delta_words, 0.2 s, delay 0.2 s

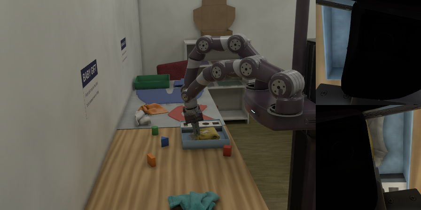R 178 668 1731, 17 98 -4, -98 17 2, 7. L 178 665 1626, 18 98 4, 98 -18 -2, 7. Base. Camera 734, -2 29 96, 100 5 0

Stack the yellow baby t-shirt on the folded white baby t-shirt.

R left 5 down 19 tipright 1 open 1 L left 5 down 19 tipright 1 open 1 B500500500
